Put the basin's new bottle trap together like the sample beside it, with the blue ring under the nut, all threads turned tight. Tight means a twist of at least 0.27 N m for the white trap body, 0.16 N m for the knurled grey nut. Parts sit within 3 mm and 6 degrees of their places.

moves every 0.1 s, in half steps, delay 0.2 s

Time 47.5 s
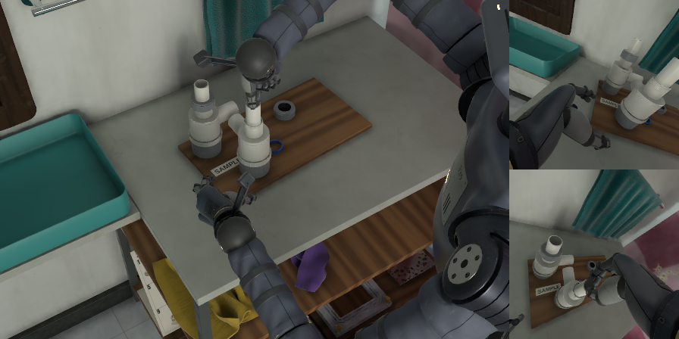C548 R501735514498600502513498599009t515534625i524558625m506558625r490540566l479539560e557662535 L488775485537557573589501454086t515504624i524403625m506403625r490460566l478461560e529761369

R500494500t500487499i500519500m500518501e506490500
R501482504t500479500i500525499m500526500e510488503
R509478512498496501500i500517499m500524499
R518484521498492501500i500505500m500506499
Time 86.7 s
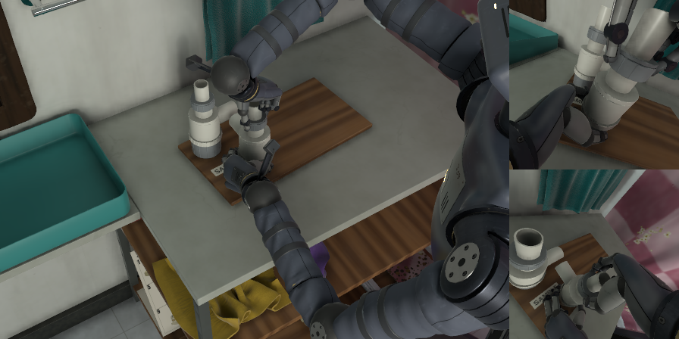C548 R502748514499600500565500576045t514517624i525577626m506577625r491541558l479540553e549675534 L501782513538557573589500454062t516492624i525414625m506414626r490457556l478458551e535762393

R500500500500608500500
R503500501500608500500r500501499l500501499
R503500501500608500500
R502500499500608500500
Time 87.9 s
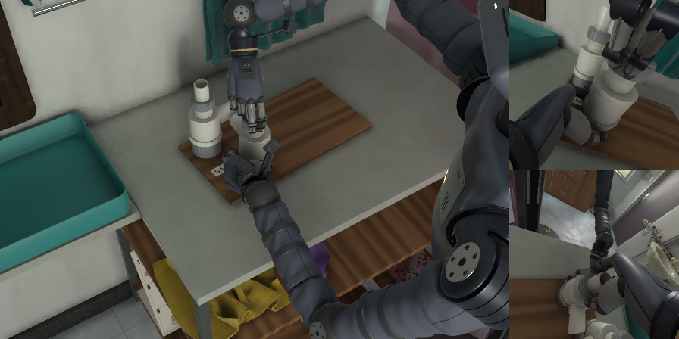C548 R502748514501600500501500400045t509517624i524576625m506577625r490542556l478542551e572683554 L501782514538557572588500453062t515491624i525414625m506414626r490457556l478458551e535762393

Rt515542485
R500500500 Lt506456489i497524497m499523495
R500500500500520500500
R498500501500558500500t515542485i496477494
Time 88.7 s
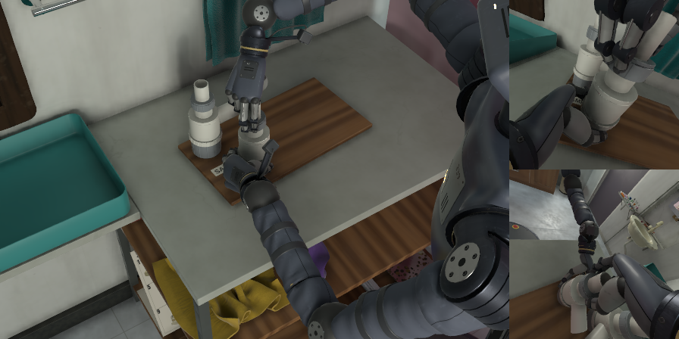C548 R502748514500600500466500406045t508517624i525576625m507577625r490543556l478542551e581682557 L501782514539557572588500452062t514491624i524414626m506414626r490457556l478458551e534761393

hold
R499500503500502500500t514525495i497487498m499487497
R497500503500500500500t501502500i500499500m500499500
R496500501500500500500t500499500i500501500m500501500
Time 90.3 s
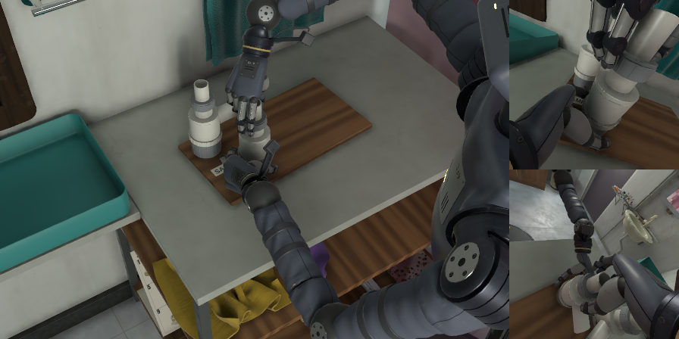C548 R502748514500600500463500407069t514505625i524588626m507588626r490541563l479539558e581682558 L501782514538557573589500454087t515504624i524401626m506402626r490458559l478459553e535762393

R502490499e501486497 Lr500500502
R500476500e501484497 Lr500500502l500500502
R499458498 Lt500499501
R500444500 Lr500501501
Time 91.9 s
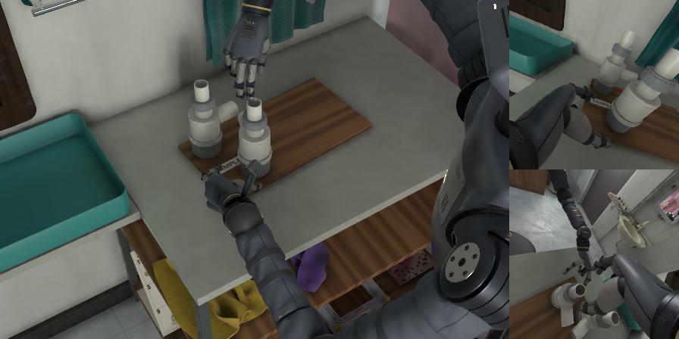C548 R502723514500600500464500407068t515505625i524588626m507588626r490541566l478539559e584673556 L492777496537557573589500454085t515503625i524403626m506403625r490460566l479461559e529761376

L498498494
hold
hold
hold
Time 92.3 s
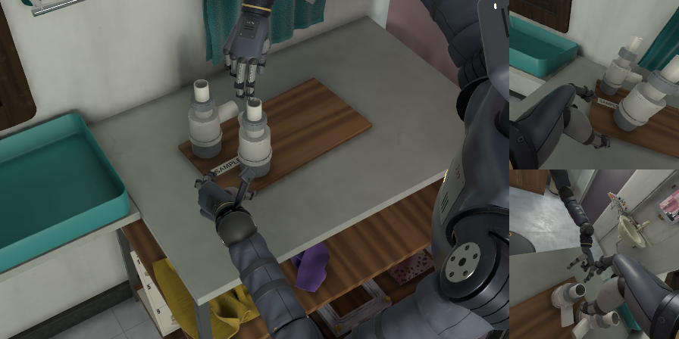C548 R502723514500600500464500407068t515505625i524588626m507588626r490541566l478539559e584673556 L488776489538557573589500454085t515503625i524403626m506403625r490460566l479461559e528760371

hold
hold
hold
hold
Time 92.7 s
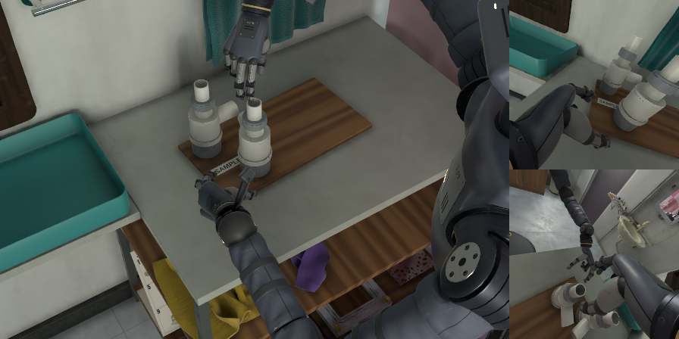C548 R502723514500600500464500407068t515505625i524588626m507588626r490541566l478539559e584673556 L488776489538557573589500454085t515503625i524403626m506403625r490460566l479461559e528760371

hold
hold
hold
hold
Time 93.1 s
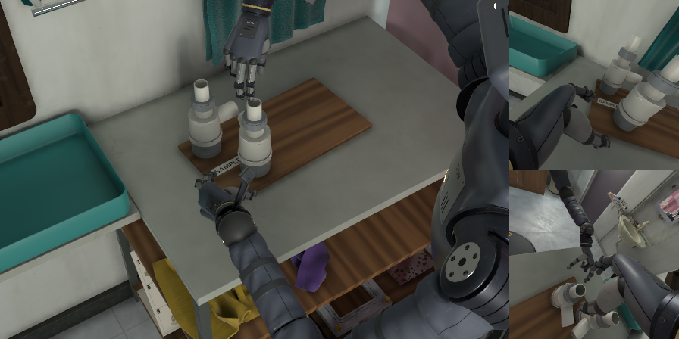C548 R502723514500600500464500407068t515505625i524588626m507588626r490541566l478539559e584673556 L488776489538557573589500454085t515503625i524403626m506403625r490460566l479461559e528760372

done
